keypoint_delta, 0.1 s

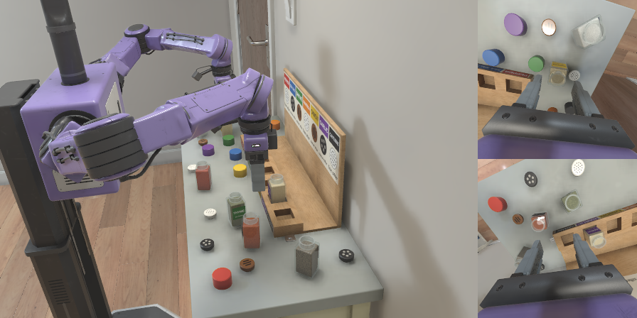R 9 502 837, 0 100 1, 1 -1 100, 58. L -88 547 1403, 0 100 0, -19 0 98, 58. Base. Camera 660, -3 47 88, 100 7 0

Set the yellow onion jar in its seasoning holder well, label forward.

R482531462493500501501500500 L500500501501500495499500503 B500500500
